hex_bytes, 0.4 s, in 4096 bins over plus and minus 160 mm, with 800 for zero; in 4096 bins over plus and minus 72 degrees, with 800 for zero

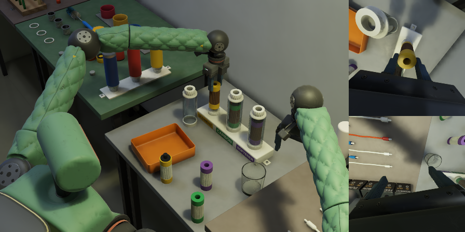R 347 1060 1055, 0 100 0, -81 0 58, 110. L 142 1205 1604, -1 100 -1, 71 1 70, 44. Camera 1292, -1 65 76, 100 2 0

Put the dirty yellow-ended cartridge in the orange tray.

81E8007F18008008000007404EB7047FD801800B73
